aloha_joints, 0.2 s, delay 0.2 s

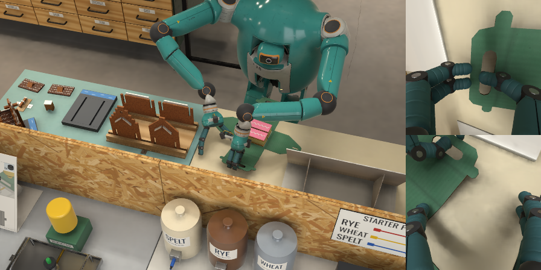R joints 95 56 -103 111 -154 32 -15, 543 -60 871, 57 45 -69, 66 -75 5, 126, tips 0 -76 145, 12 74 147, -12 74 147. L joints 82 30 -61 77 53 -81 60, 616 44 886, 40 -1 -92, -92 2 -40, 9, tips 0 16 129, 12 -10 131, -12 -10 131. Torso joints 466. Base. Camera 1727 476 2454, -58 -30 -76, -42 91 -3
[1.433, 0.528, -1.065, 1.351, 0.926, -1.419, 1.051, 0.07, 0.000, 0.016, 0.129, 0.012, -0.010, 0.131, -0.012, -0.010, 0.131, 1.650, 0.985, -1.796, 1.940, -2.685, 0.563, -0.260, 1.00, 0.000, -0.076, 0.145, 0.012, 0.074, 0.147, -0.012, 0.074, 0.147, 0.466, 0.000, 0.000, 0.000]

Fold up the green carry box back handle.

[1.356, 0.629, -1.134, 1.734, 0.536, -1.423, 1.348, 0.00, 0.000, 0.011, 0.127, 0.012, -0.005, 0.128, -0.012, -0.005, 0.128, 1.617, 0.989, -1.765, 1.960, -2.717, 0.613, -0.221, 1.00, 0.000, -0.074, 0.146, 0.012, 0.074, 0.147, -0.012, 0.074, 0.147, 0.466, 0.000, 0.000, 0.000]
